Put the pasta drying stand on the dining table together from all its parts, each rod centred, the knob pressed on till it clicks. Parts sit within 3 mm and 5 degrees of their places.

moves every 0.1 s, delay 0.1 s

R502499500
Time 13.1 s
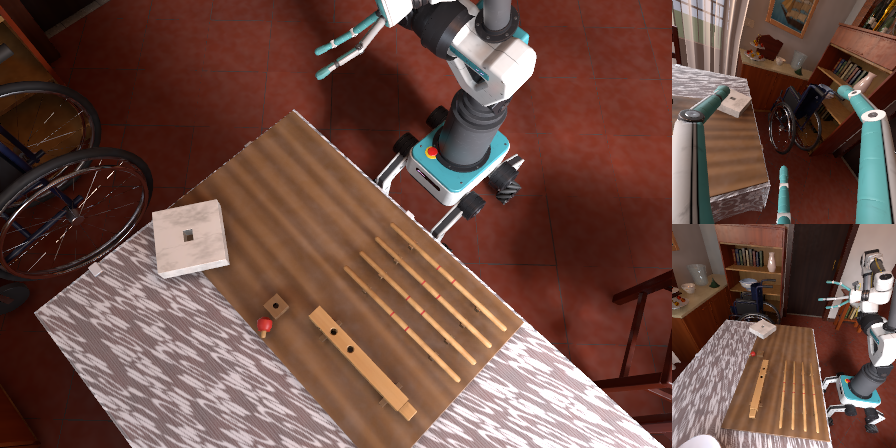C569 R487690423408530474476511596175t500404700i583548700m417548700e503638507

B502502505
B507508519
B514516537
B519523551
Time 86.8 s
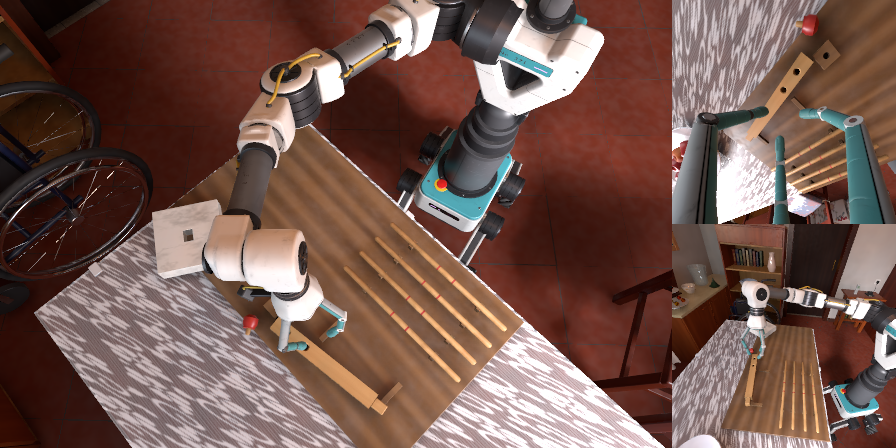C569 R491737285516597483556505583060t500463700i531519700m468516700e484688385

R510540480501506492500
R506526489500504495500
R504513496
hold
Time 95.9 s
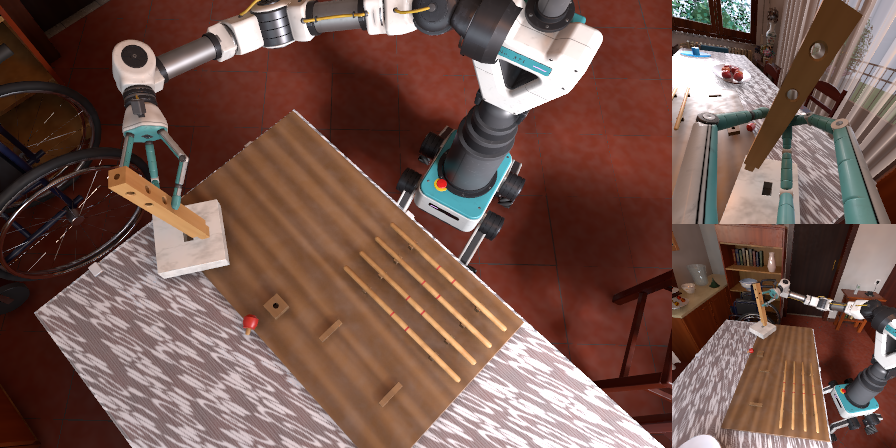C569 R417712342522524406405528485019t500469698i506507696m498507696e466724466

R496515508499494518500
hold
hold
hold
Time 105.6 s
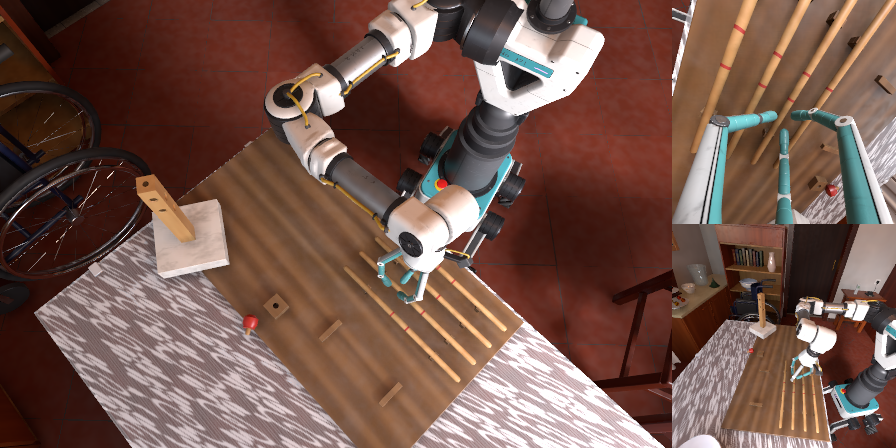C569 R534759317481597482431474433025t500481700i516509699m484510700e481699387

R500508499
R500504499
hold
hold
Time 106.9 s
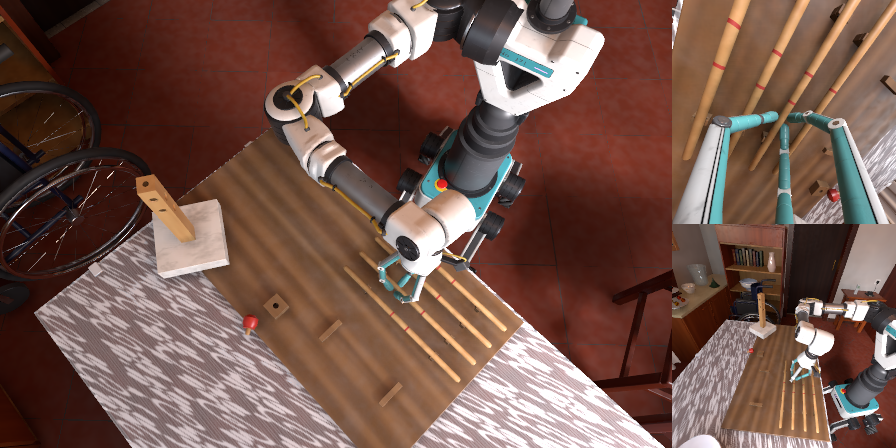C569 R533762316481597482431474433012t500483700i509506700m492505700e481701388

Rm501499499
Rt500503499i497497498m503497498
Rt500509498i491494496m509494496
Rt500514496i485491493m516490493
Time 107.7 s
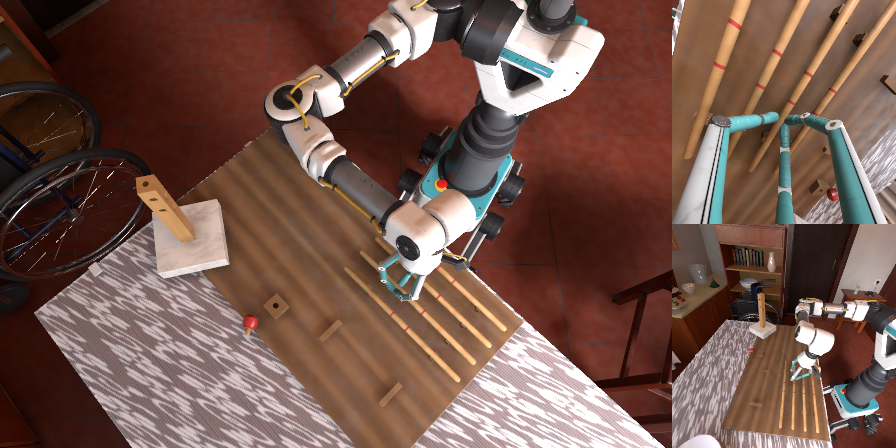C569 R533760316481597482431474433005t500484699i504504699m496504699e481700388

R502474500
R502480500
hold
hold
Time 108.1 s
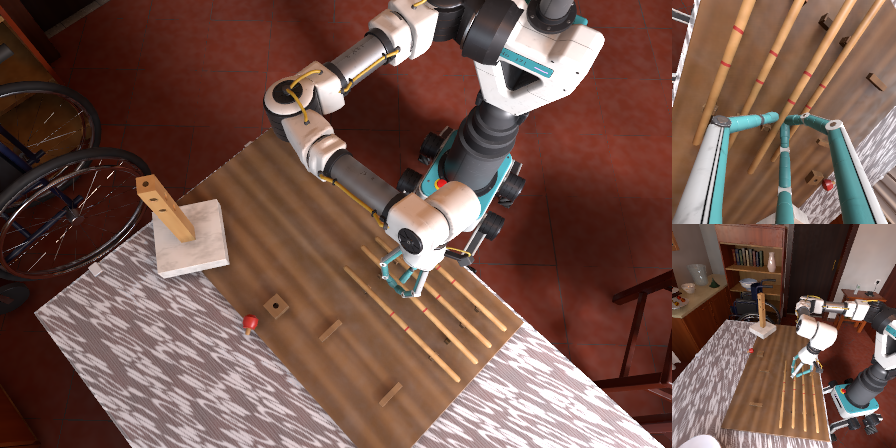C569 R534754316481597482431474433005t500484699i504504699m496504699e481697387

hold
hold
R501488502499506498500e497490504
R500477504497511495500e494481508
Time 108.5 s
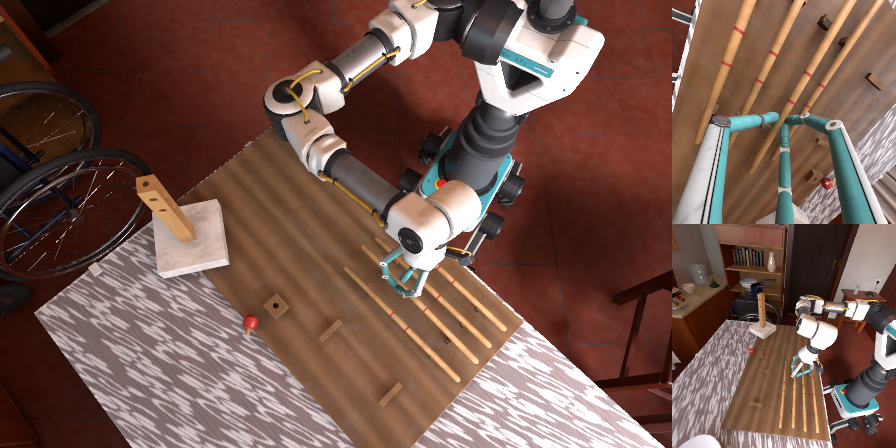C569 R534753316482597482430474434005t500484699i504504699m496504699e481696387

R498469508496517493500e491479513
R496468512495520492500
R495469516495522491500
R494471518495522490500
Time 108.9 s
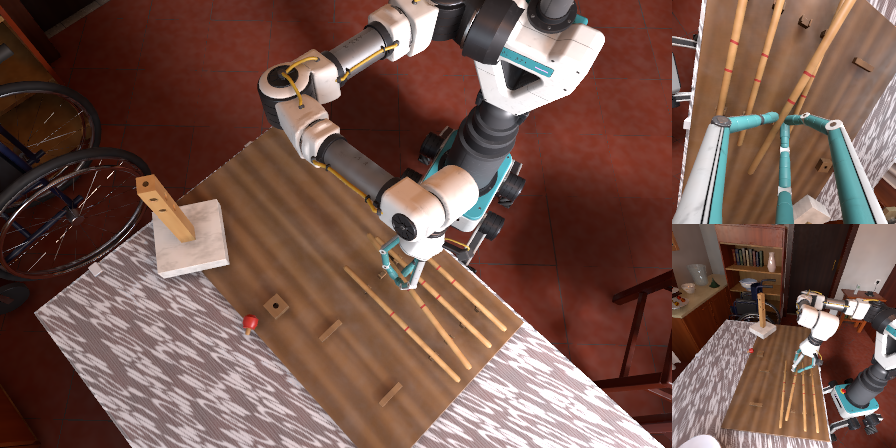C569 R533745319485597481418477448005t500484699i504504699m496504699e479691390

R493474521496522490500
R492477522496523490500
R491480523496523491500
R491481524496523491500
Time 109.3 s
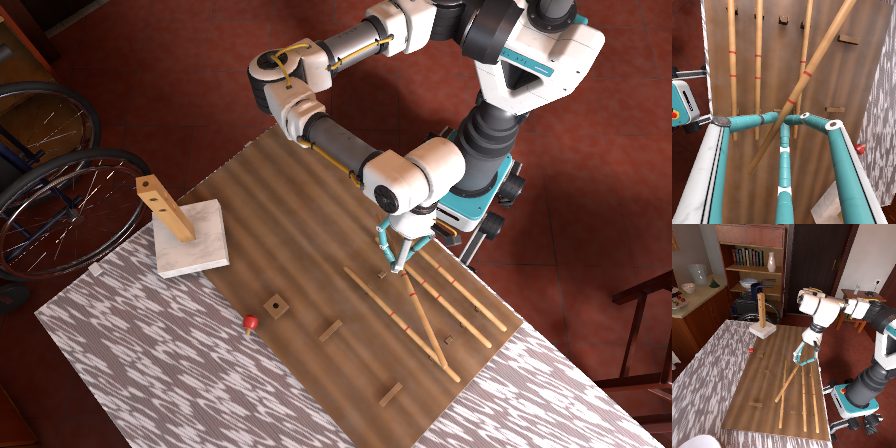C569 R530736326492597479404487475005t500484699i504504699m496504699e473689399

R490483525496523491500
R489483525497522490500
R487485525497522490500
R487486526497522490500
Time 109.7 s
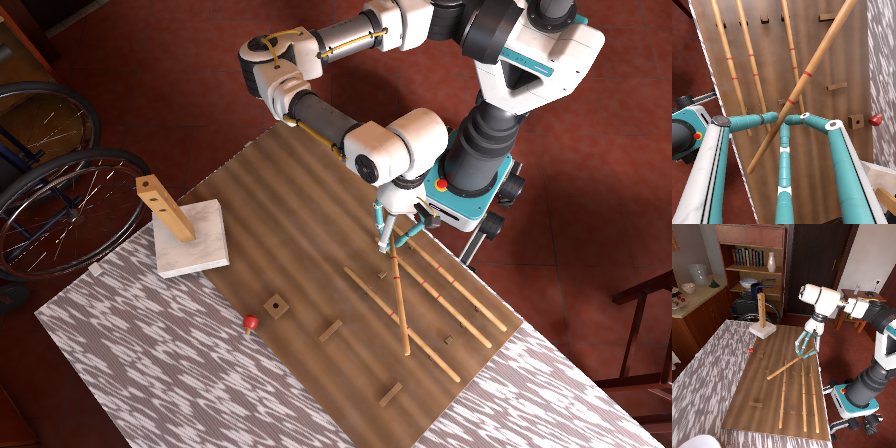C569 R526731334497597476400497501005t500484699i504504699m496504699e468689409

R486487526497523490500
R485487526497523491500
R484488526498523491500
R483489526498523491500
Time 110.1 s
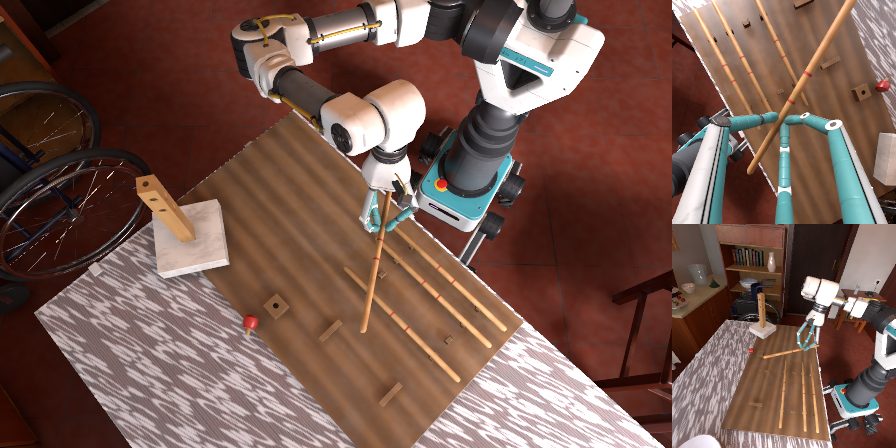C569 R521727342501596473404508526005t500484699i504504699m496504699e464690420

R481491526498523491500
R480491525498523491500
R479491525498523491500
R478491524498523491500
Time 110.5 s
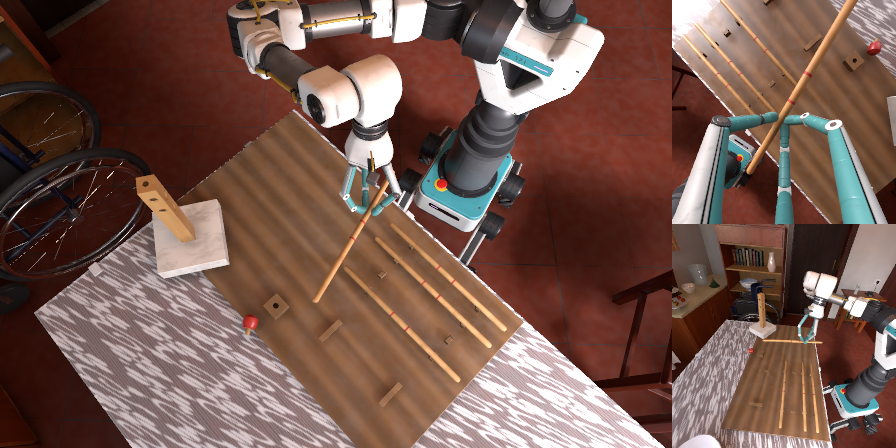C569 R514724350504595470415519550005t500484699i504504699m496504699e460691433

R476492523498523491500
R474493522498523491500
R472494521498523492500
R470494520498524492500
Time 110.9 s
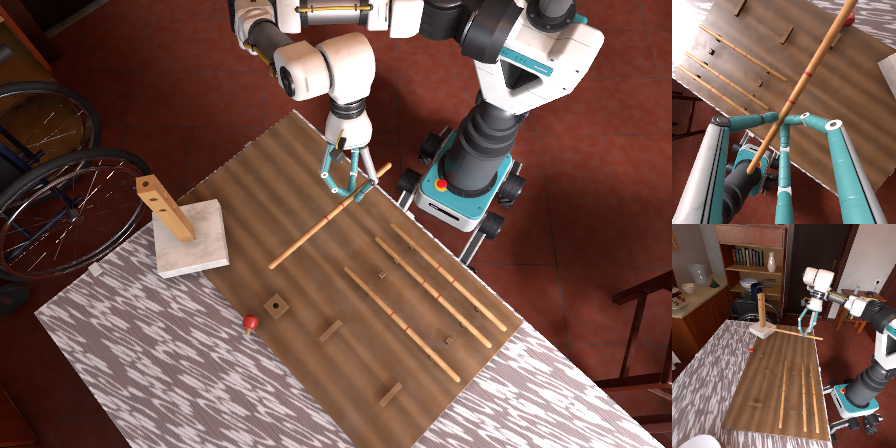C569 R505722357505594467433528569005t500484699i504504699m496504699e459692448

R468494518499524492500
R464495516499524492500
R460495512499523492500e505498537
R456496508499523493500
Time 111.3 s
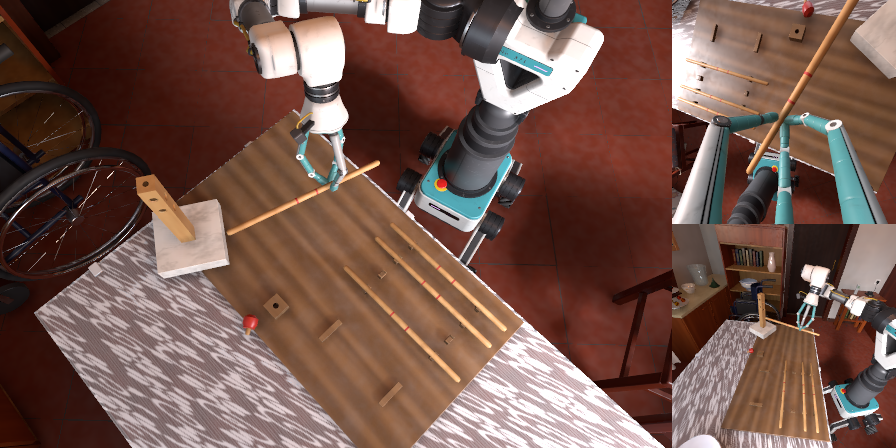C569 R495721361505593465454533582005t500484699i504504699m496504699e460692457

R457496503499520494500
R462498500499517496500
R474499499499511497500
hold
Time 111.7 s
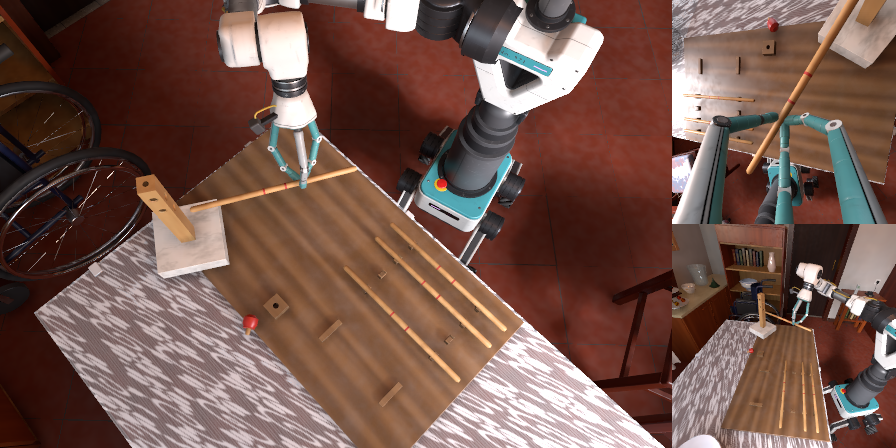C569 R480720362504593463476537590005t500484699i504504699m496504699e461692466

hold
hold
hold
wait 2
R502498500
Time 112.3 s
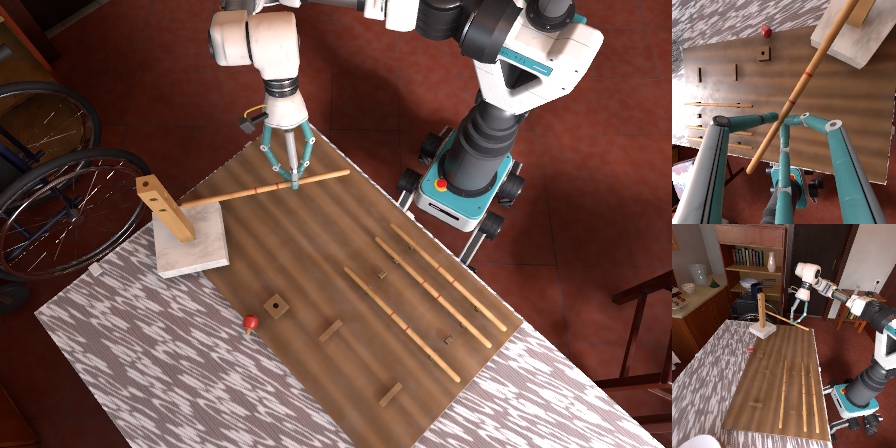C569 R479720362503593462478537590005t500484699i504504699m496504699e461692467

R502498499
hold
hold
R502498500
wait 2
R498498500
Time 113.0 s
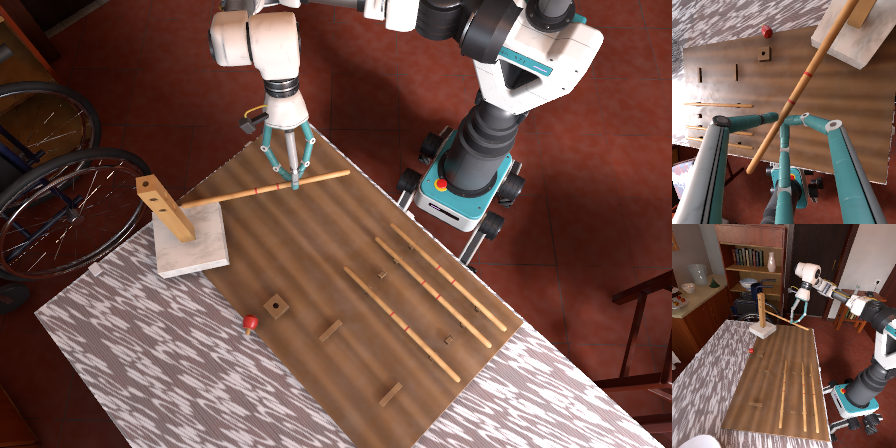C569 R479720361503593462478537590005t500484699i504504699m496504699e461692466

R493498499
R489498499
R487499498
R482499496
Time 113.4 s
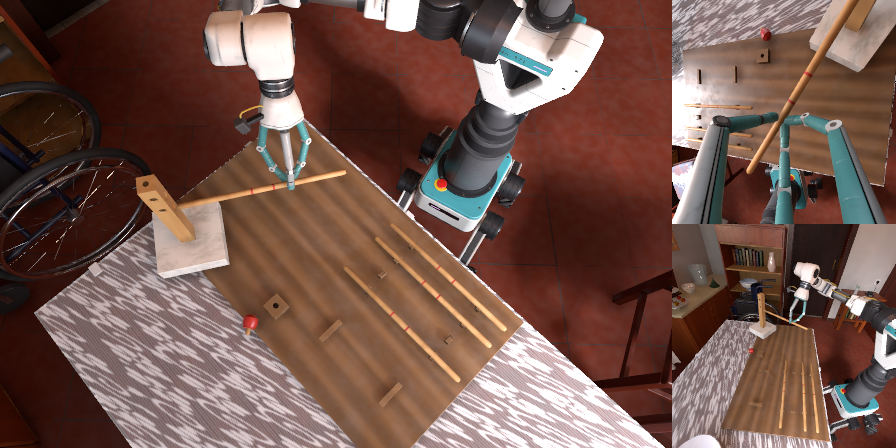C569 R476720361503593462478537590005t500484699i504504699m496504699e461692466

R475499494
R466499492
R458499491
R454498491
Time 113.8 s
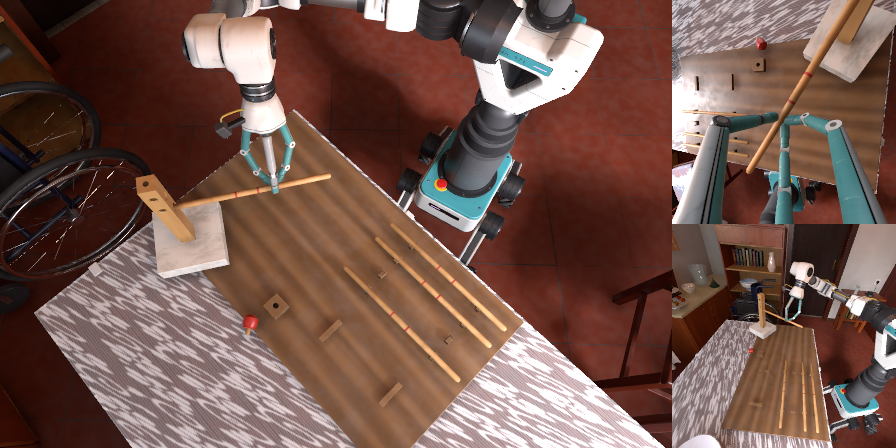C569 R468720359504593463478537590005t500484699i504504699m496504699e461693465

R452499490
R451499490
R451499490
R451498490
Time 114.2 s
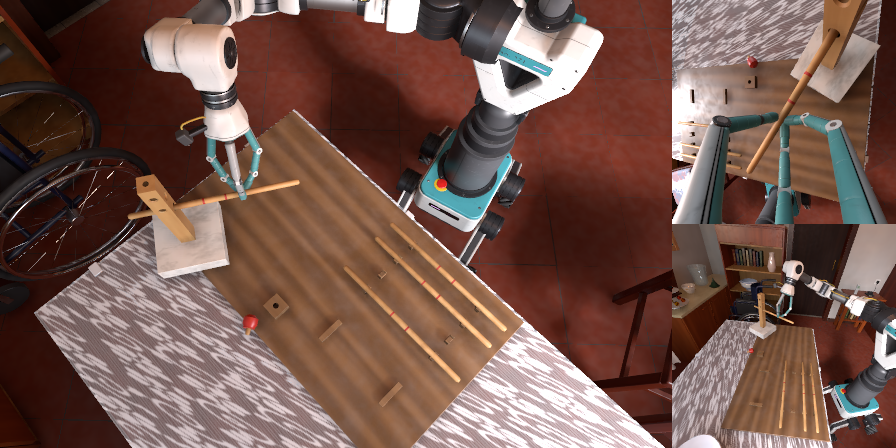C569 R449720355504593463478537590005t500484699i504504699m496504699e460693460

R452498490
R455498490
R460499491
R474499494
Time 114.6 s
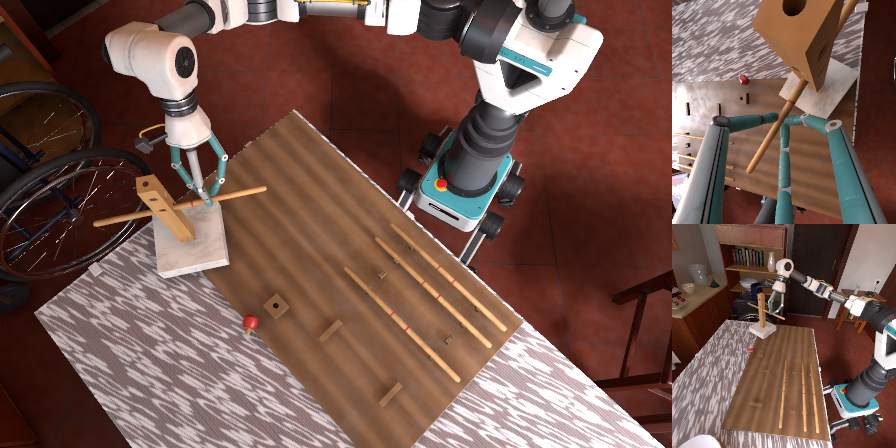C569 R436720351504593463478537590005t500484699i504504699m496504699e459693455

hold
hold
R500498501499501502500
hold
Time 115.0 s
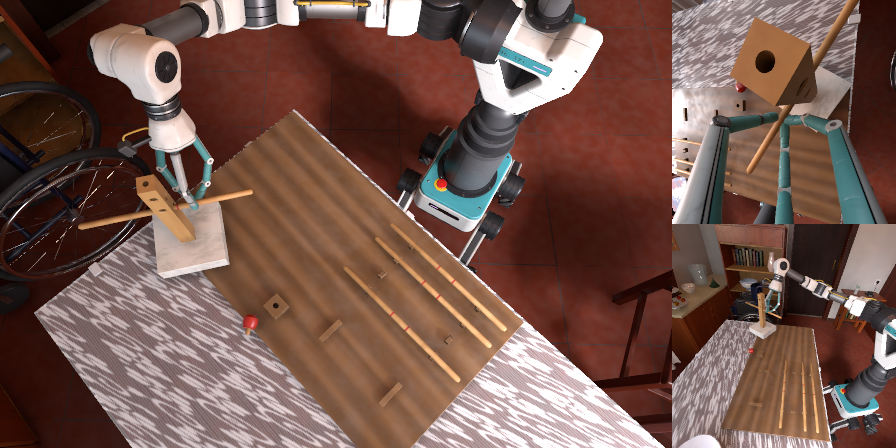C569 R430720350503593462478537590005t500484699i504504699m496504699e459692451

hold
R502498500500500500500
hold
hold
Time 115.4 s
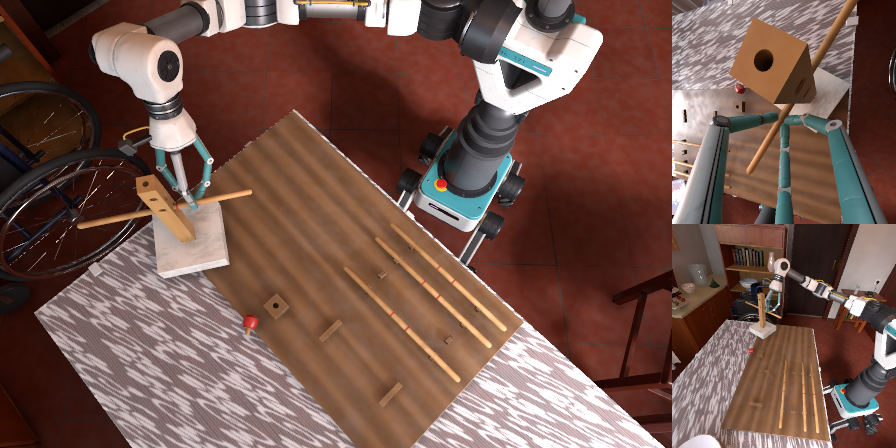C569 R430720350503592462478538590005t500484699i504504699m496504699e459692452

hold
Rt500510497i488492495m512492495
Rt500503499i496497498m504497498
Rt500499500i501500500m499500500
Rt500499500i501501500m499501500
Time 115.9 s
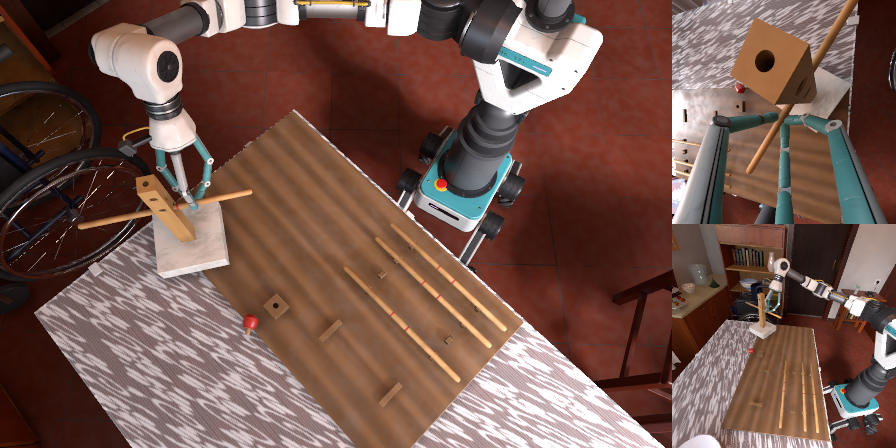C569 R430720350503593462478538590006t500484699i504504699m496504699e459692452

Rt500499500i502501500m498501500
Rt500498500i502501500m498501500
Rt500495500i506503500m494503500
Rt500495500i509504500m491504500
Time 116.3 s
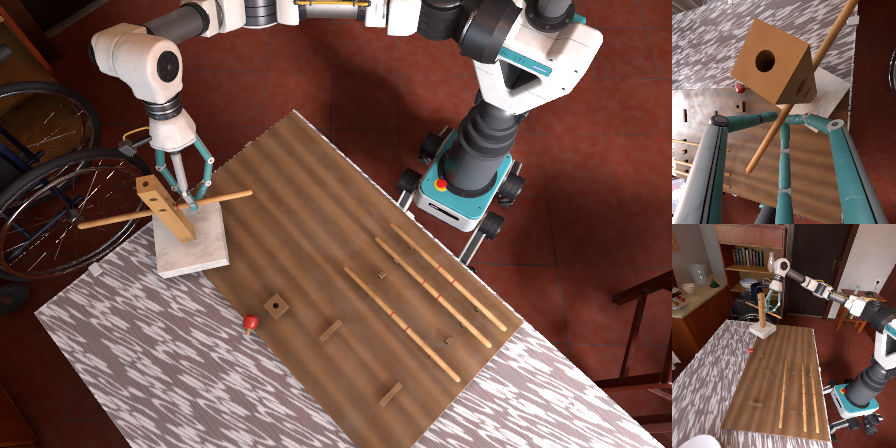C569 R430720350503592462478538590012t500481699i507506699m493506699e459692452

Rt500497500i508503500
Rt500501500m495502500
Rt500503500
Rt500504500i501500500
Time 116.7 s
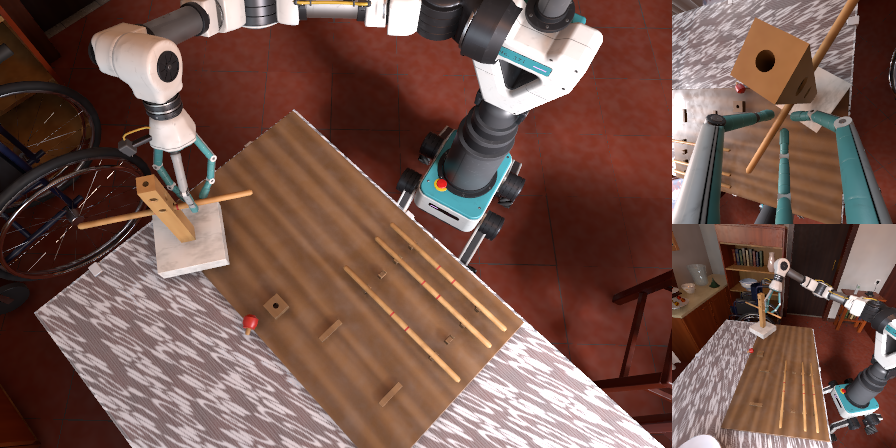C569 R430720350503592462478538590026t500478699i516509699m484510699e459692452

hold
hold
hold
R501487505
R503476508500501500500
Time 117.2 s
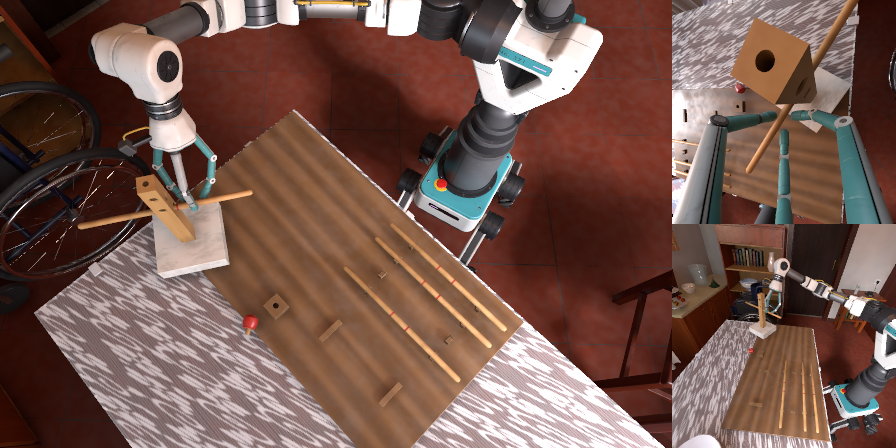C569 R430720350503593462478538590025t500481699i516509699m484510699e459692452

R513465508500505499500
R526463503499509498500e500487499
R542472492499512497500e500490498
R554483482499514497500
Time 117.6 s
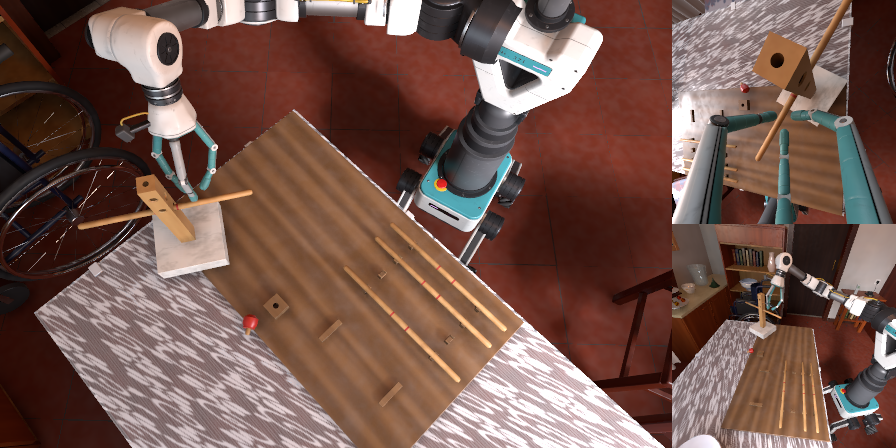C569 R435710352502592461484538591025t500481699i516509699m484510699e459689452

R562494475499514498500
R565502471499514498500
R565506470499513499500
R566510470499512499500
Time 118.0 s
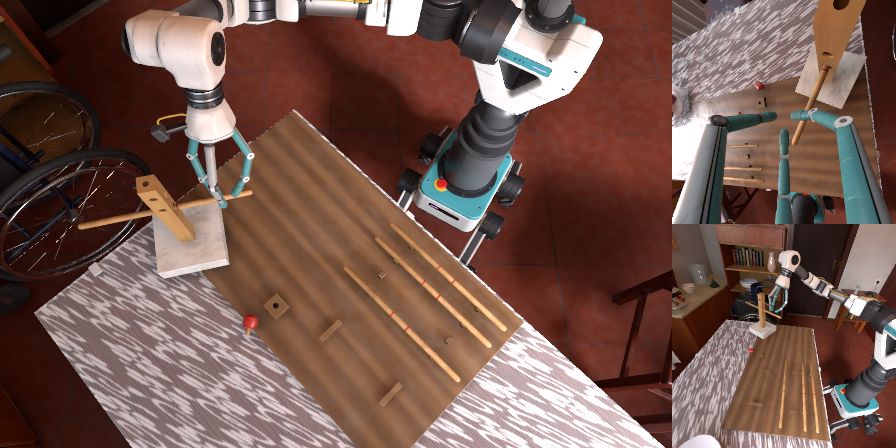C569 R453709344497592461500539592025t500481699i516509699m484510699e459688447

R565512470498511499500
R565514470498511499500
R564515470498511500500
R564517470498511500500
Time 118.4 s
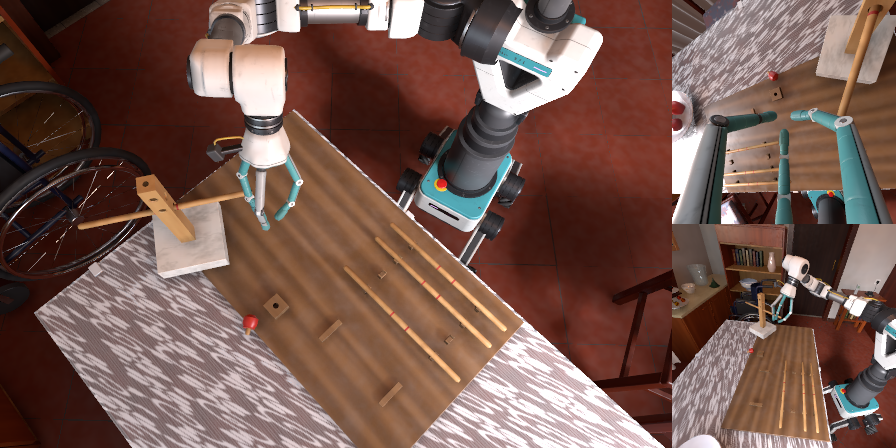C569 R474713335493591460512541590025t500481699i516509699m484510699e460689437

R564518470498511500500e506500460
R563519471497511500500
R563520471497512501500
R563521471497512501500
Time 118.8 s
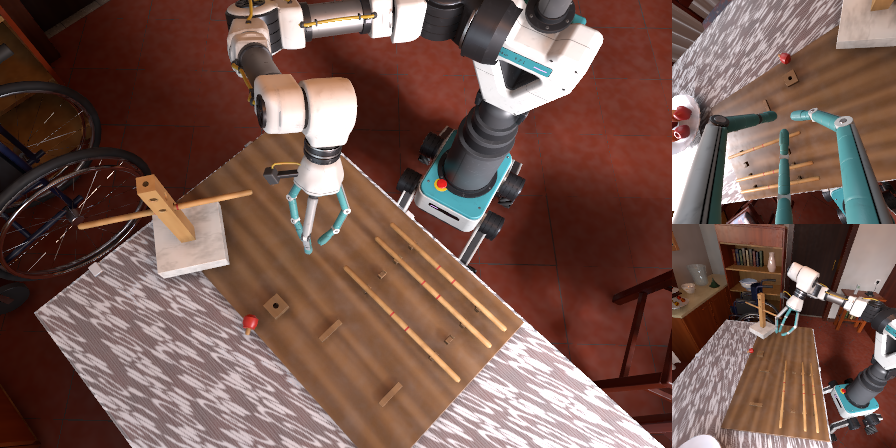C569 R494719325487590459523543587025t500481699i516509699m484510699e463688423

R563523470497512502500
R562524470496511502500
R561525471496511502500
R561527471496512502500
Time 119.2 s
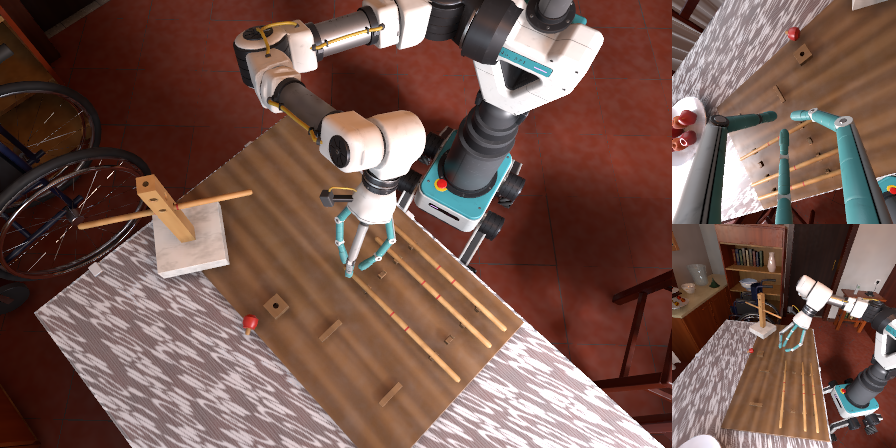C569 R511726317481589458533546583025t500481699i516509699m484510699e468688408

R560528471495513502500
R559530470495513503500
R557533471494513503500e544501446
R555536470494514503500e546497449
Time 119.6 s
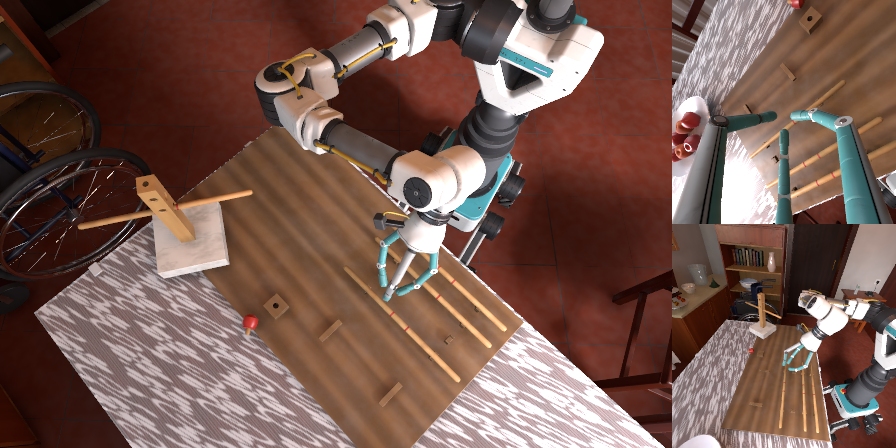C569 R530735307472586458543551575025t500481699i516509699m484510699e480691389

R550540470493515504500e548502453
R543542471493515504500
R530541475493513504500
R517536480494511503500
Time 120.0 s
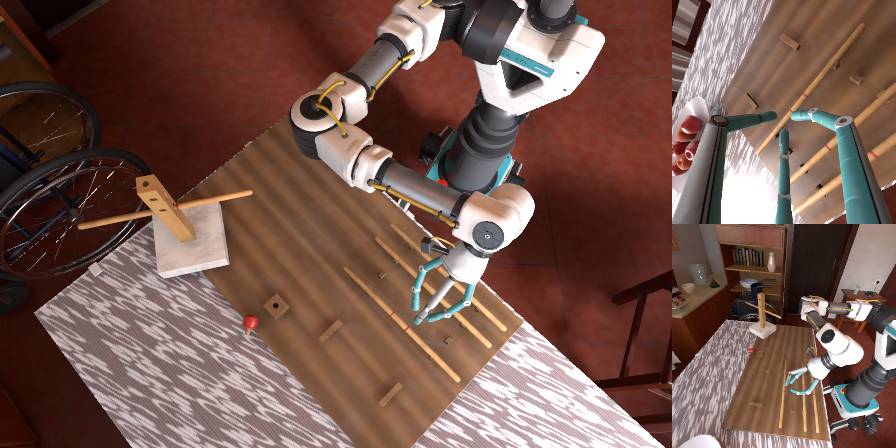C569 R545748298462582457552557563025t500481699i516509699m484510699e496691373

R507524488496507502500
hold
hold
hold
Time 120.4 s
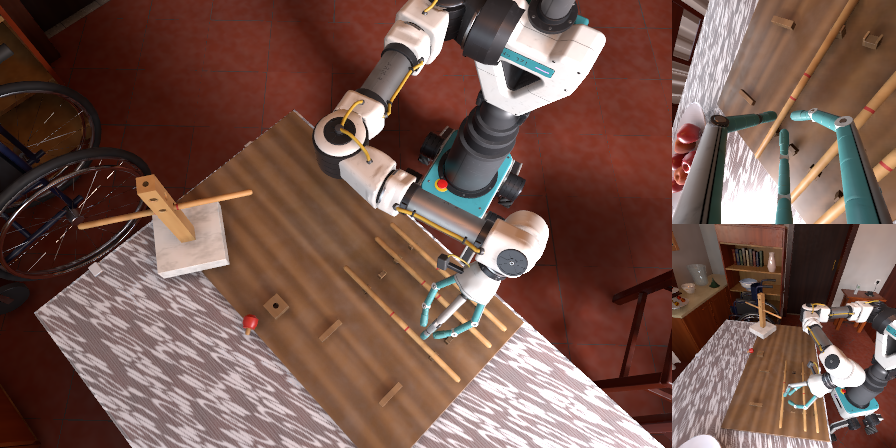C569 R549757292455579457556562555025t500481699i516509699m484510699e504696367

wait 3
R501500501
hold
hold
R501499500
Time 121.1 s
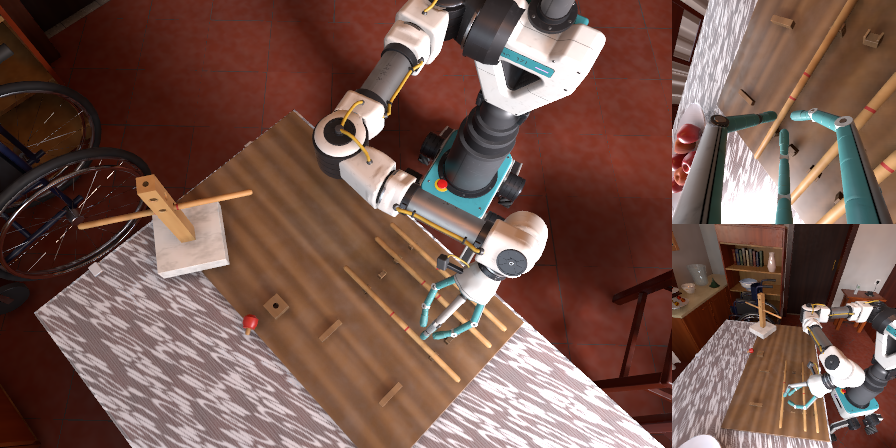C569 R549758292456579457556562555025t500481699i516509699m484510699e504696367

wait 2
R498505498
R495510496
R494514495
R494513494
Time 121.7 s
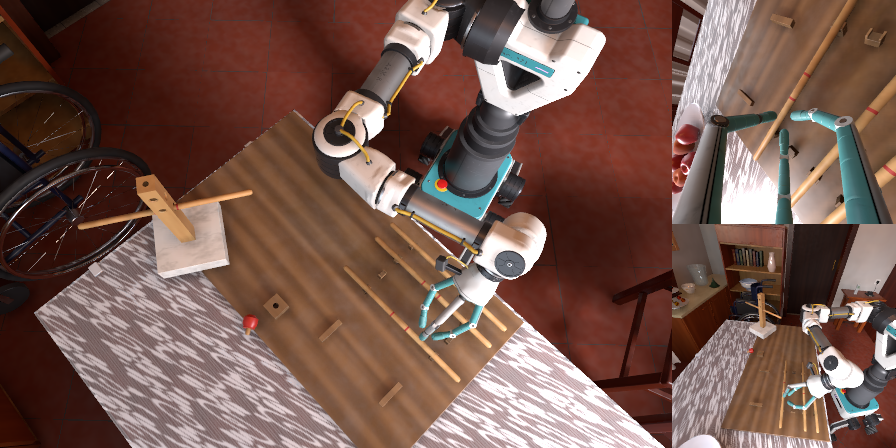C569 R548759292456579457556562555025t500481699i516509699m484510699e504697368

R495511495
R496508496
R498505498
hold
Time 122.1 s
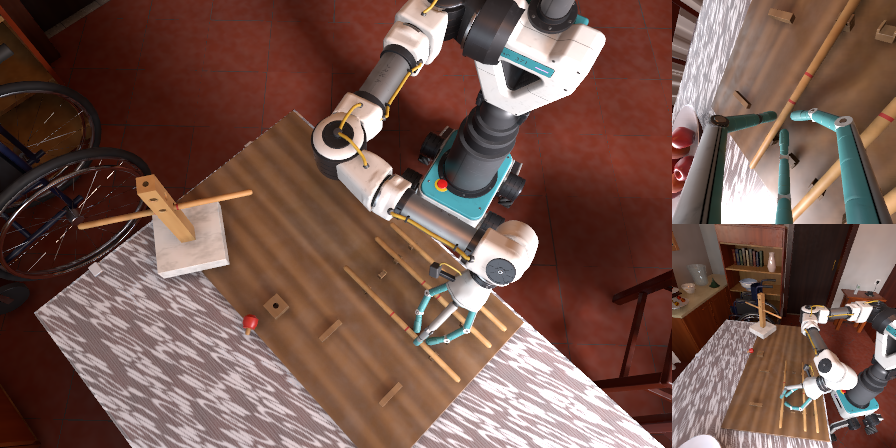C569 R546763290456579457556562555025t500481699i516509699m484510699e503699368

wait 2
R501500500
Rt500504500i496498500m504498500
hold
Rt500504500i496498500
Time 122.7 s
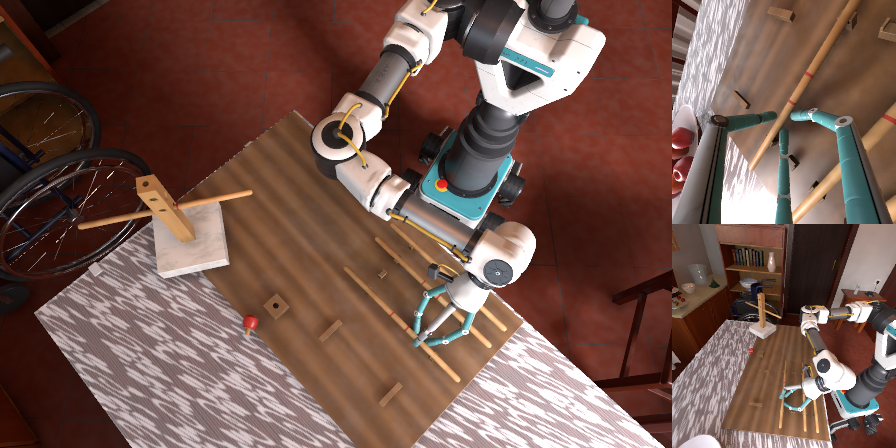C569 R546764290456579457557561555021t500483699i515508699m486508699e503700368

Rt500499500i496498500m504498500
Ri496498500
Ri496497500m504498500
Ri496497500m504497500
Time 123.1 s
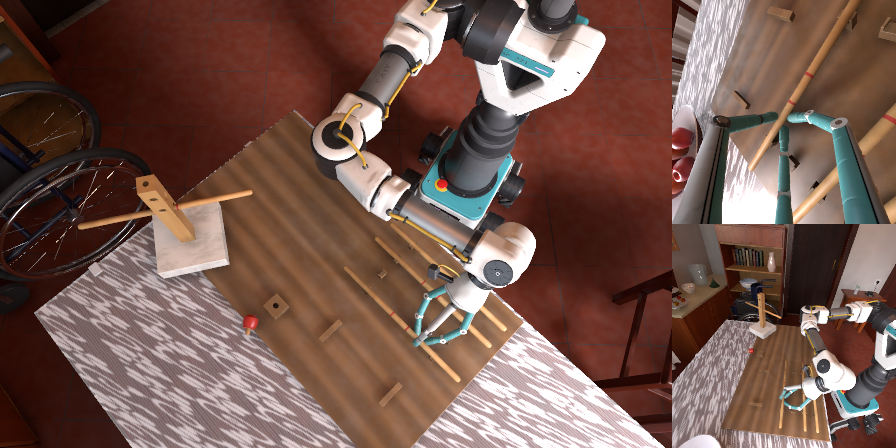C569 R546764290456579457556562555015t500482699i510506700m490506699e503700368

Ri496497500
Ri495497500m500499500
Ri495496500m499500500
Rt500503499i497497498m503497498
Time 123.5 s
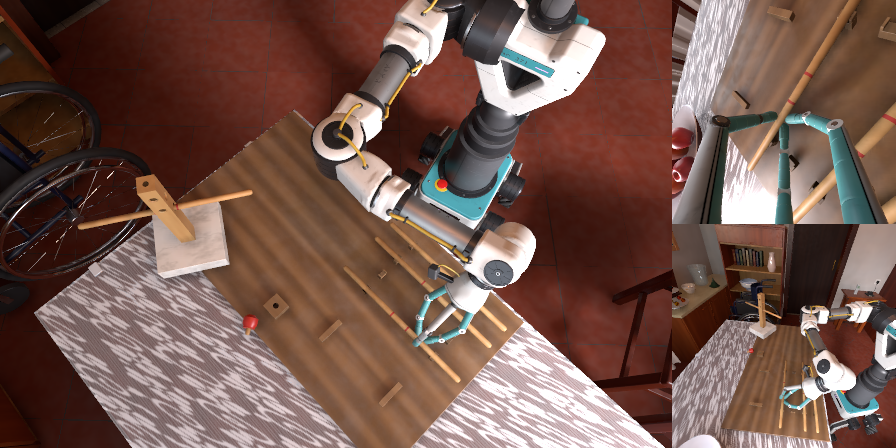C569 R546764290456579457556562555011t500482699i506505700m492505700e503700368

Rt500508498i491493495m510494496
Rt500513496i486490492m516490493
Rt500514495i484490492m516491493
R501495501t500514495m516490493
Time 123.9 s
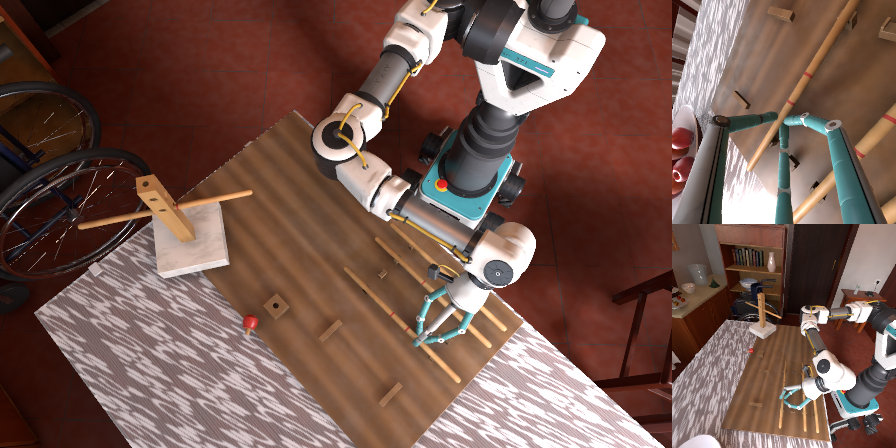C569 R546764290456579457556562555006t500483699i504503699m495503698e503700368

R501486501
R502478500m515490493
R502474500i485489492
R502477500
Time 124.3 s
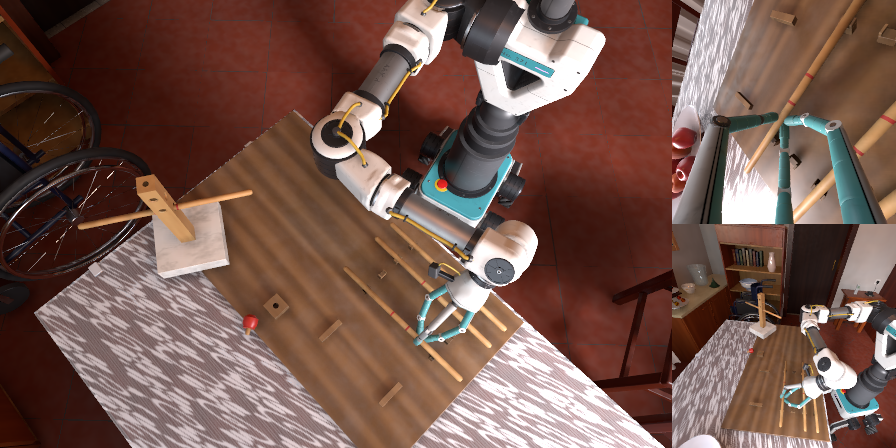C569 R546761290456579457557562555005t500484699i504504699m495504698e503698368

hold
hold
hold
R501498500
